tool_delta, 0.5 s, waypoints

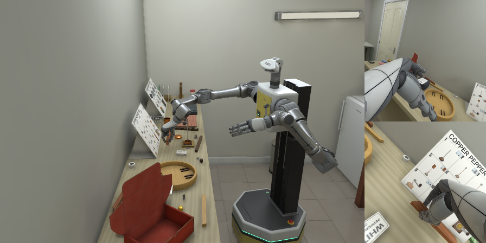R -116 877 1859, -5 100 8, -99 -4 -14, 6, tips 16 36 134, 17 67 135, 7 48 68, -11 47 60. L 277 640 1482, -78 50 37, 55 28 79, 104, tips 9 10 133, 25 -112 135, 6 -113 135, -11 -113 131. Base. Camera 948, -1 37 93, 100 2 0

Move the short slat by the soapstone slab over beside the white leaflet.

R510501531499500497494t505520493i503481493m500500500r500499501 L500500500500500500500 B500500500
